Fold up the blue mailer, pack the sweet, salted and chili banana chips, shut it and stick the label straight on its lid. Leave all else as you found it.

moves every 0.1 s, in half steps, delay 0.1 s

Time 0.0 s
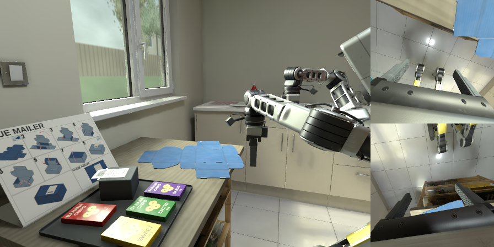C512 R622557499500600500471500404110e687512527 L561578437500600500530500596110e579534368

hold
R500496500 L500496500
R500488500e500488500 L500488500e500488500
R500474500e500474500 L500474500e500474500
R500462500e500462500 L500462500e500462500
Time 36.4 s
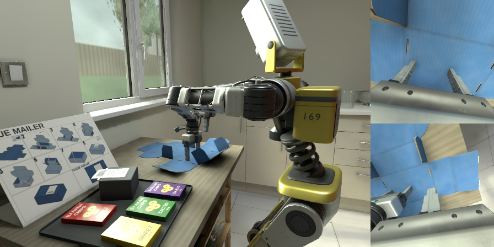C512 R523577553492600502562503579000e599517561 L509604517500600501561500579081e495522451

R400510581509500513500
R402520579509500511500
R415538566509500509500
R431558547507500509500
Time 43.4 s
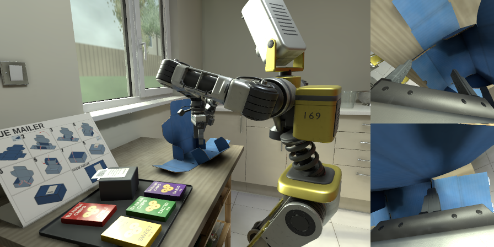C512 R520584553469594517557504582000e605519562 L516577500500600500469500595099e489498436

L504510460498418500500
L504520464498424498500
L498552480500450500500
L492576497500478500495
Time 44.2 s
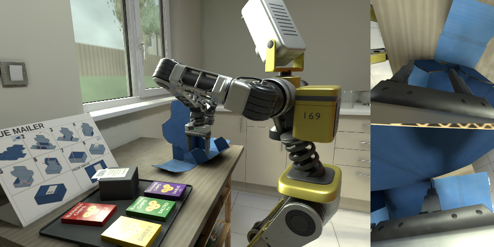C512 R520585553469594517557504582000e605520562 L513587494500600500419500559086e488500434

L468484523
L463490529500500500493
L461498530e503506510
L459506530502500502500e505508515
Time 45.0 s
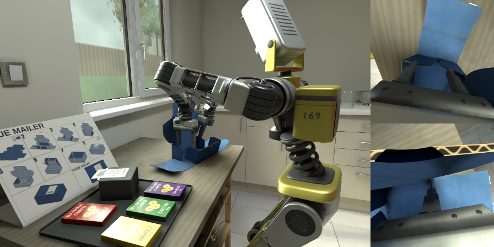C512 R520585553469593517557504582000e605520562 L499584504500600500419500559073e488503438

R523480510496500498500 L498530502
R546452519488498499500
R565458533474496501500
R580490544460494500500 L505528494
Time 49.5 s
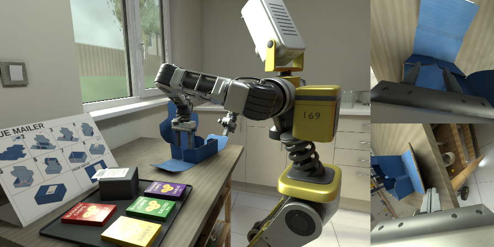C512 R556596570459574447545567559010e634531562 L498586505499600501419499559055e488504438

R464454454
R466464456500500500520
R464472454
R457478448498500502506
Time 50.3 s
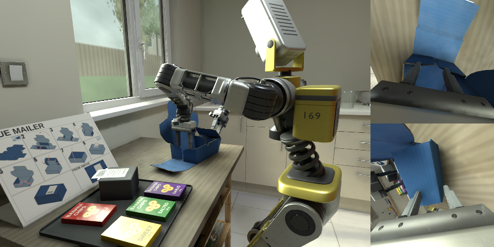C512 R538582548456572446541570559056e631528563 L498586505499600501419499559055e488504438

R459518486540506500500e474484503
R462532500562510486500e447456507
R465542513566514484500
R471546525561516488490
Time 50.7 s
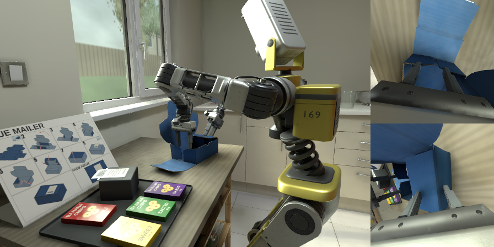C512 R527586543454585474543547577056e620521564 L498586505499600501419498559055e488504438

R479544528553518491500
R485540529547518493490
R493536525541516490486
R498530522535516489482
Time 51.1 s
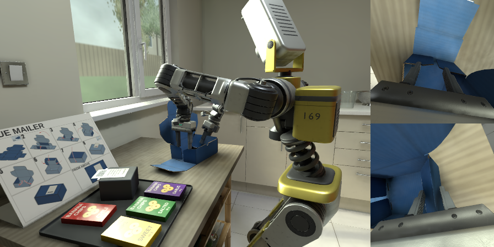C512 R524594547459591508554517583037e611519563 L498586505499600501419498559055e488504438

R502526518523512492500
R503522512508504497490
R505516511500502498480
hold
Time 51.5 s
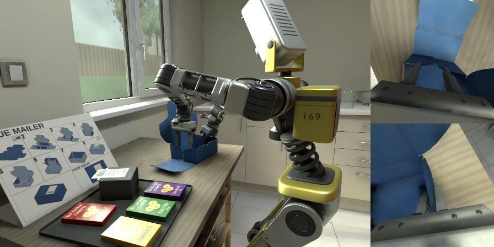C512 R524598551464589526559500580009e604520562 L498586505499600501419499559055e488504438

hold
hold
hold
hold
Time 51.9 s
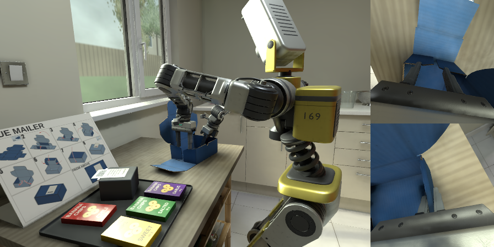C512 R524598551464589526559500581008e604520562 L498586505499600501419499559055e488504438

hold
R500526502498504498509
R500538502
R502550502
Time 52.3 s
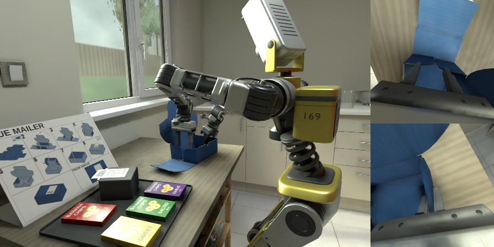C512 R524598551464589527560500580010e604521562 L498586505499600501419498559055e488504438

R502550502500502498509
R502546504
R500542504
hold
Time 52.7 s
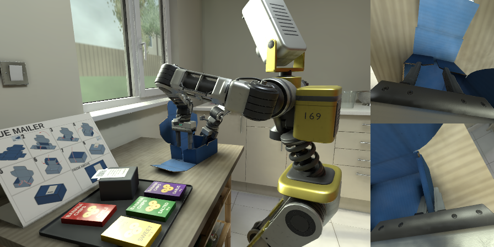C512 R524600550467591524560500580010e603521562 L498586505499600501419498558055e488504438

L502522496498502500500
R497538506505500507500
hold
L503516494498500500482
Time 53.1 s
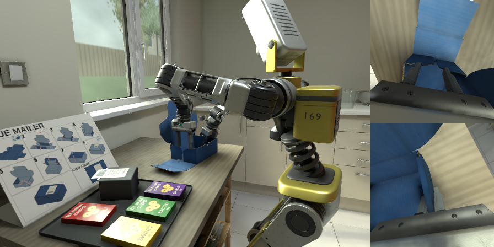C512 R524601550468591524560500580010e603521562 L498586505499600501419499559055e488504438

R497534506 L500484482500492496500
R497530506 L487452469505480492480
R497526506 L479456444510456483500
R497522506 L475484425515434473488e462488380
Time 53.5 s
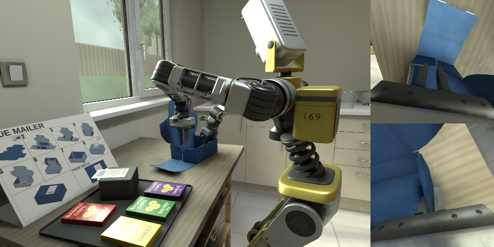C512 R524601550468591524560500580010e603521562 L498579499504600503413502550021e486501433

R497520506 L470506417517424468500e465504364
L468514418517422468492
L465526422515422465500
L463538426514424461500
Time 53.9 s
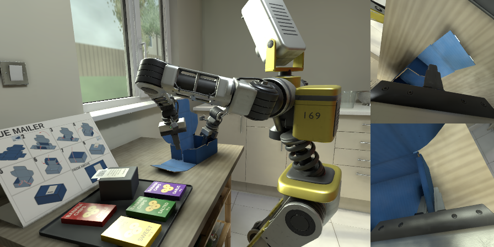C512 R524601550467591524560500580010e603521562 L490581480521594526403524490000e479504398

L460552434512428459500
L458560442510432459500
L455564443510434459500
L457560448510438461500
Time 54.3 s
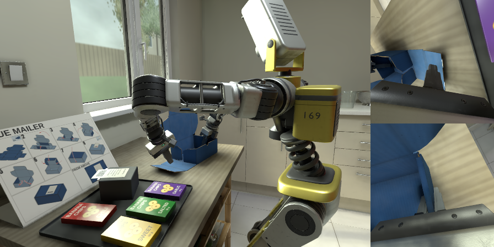C512 R524600550467592524560500580010e603521562 L481593466529583547432553449000e481516377

L473540467507460475500
L489516491
hold
hold
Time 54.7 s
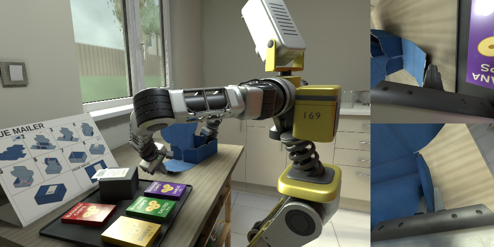C512 R524600550467591524560500580010e603521562 L478598462529578555449562440000e483520372

L500502500498500500500
hold
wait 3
L498502504
hold
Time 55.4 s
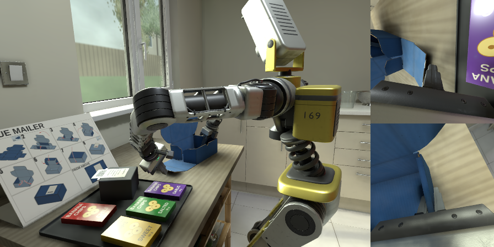C512 R524600550467591524559500580010e603521562 L478598461529578555449561440000e483520372

hold
L498502502
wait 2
L503518506
L511530515500498500500e490506521
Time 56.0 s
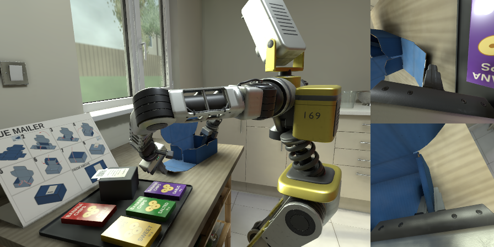C512 R524600550467591524559500580010e603521562 L478598462529578555449561440000e483520372

L521524530500498496500e487502531
L526502543501498494500
L526472545501500490500
L522446542499502486510
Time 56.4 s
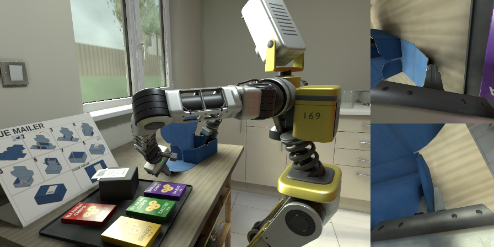C512 R524600550467591524559500580010e603521562 L483601468531577555451563440000e480520379

L524438547499500486500
L525444553499500488520
L527454551
L528466547498500498520
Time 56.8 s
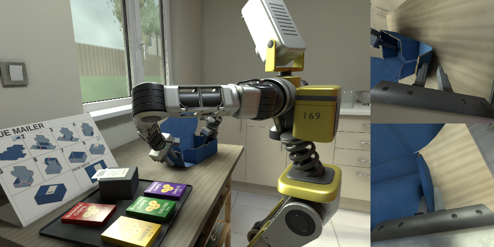C512 R524600550467591524560500580010e603521562 L488588478538574555457567440030e479516385

L531474549
L537480558502500500506
L545490577508500501500
L547500589514500503500e495494574
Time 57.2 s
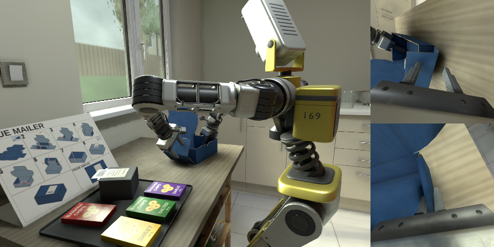C512 R524600550467591525560500580010e603521562 L496582489538574556457568440056e478513395

L535504578517500510500
L516504558512500519500
L502516542491496533500e519426588
L492528535471490545500e551382634
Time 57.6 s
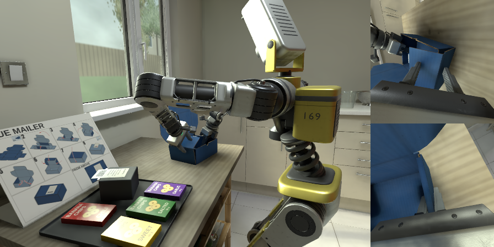C512 R524600550467591525560500580010e603521562 L502583504531572562450568446056e479505411

L481534528467486551500e582378651
L470540519471484549500e593412638
L467542513475484546490e574462608
L467540509478484542500e543506575
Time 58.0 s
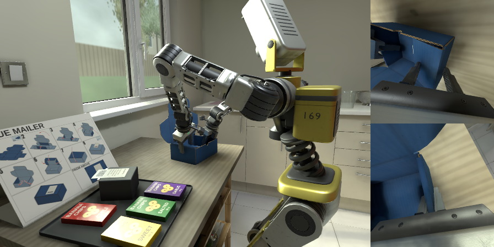C512 R524600550467591525560500580010e603521562 L500589509501588547437538432056e492488433

L471538507478484538486e519532552
L474534499479482534500e508544541
L482528494481484526487e501542528
L485524490486490515500e493534511
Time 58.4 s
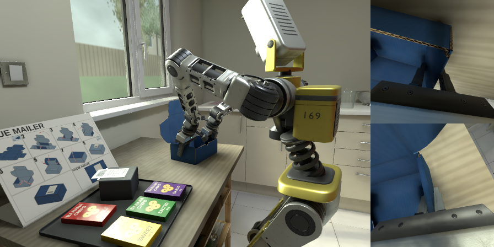C512 R524600550467591525560500580010e603521562 L495596510471590532439508421033e498493446

L489520493494496503490e488524499
L491514493498498500480e490514495
hold
hold
